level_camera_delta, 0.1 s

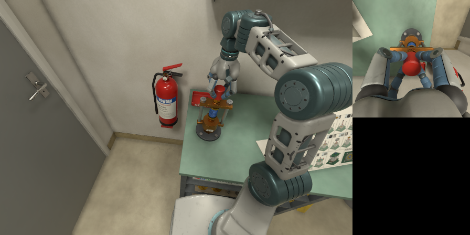R 180 452 505, 0 100 -1, -59 1 80, 35, tips 0 -26 156, 27 0 157, 0 28 157, -27 0 156. Base. Camera 1559, 0 78 63, 100 0 0

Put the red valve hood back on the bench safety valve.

R500522500501500500485t500527485i458500472m500457472r539500475 B500500500
